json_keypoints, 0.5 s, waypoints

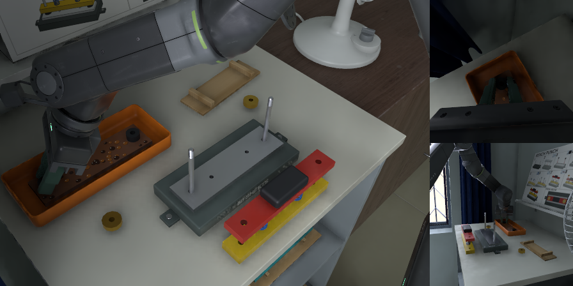R 708 242 29, 31 39 -87, 78 -62 0, 21. Camera 273 478 576, 34 -59 -73, -85 -53 3
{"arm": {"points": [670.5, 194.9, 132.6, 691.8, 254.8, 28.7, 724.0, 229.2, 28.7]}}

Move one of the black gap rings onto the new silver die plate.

{"arm": {"points": [652.5, 185.8, 178.6, 682.1, 238.9, 74.7, 697.7, 226.4, 74.7]}}
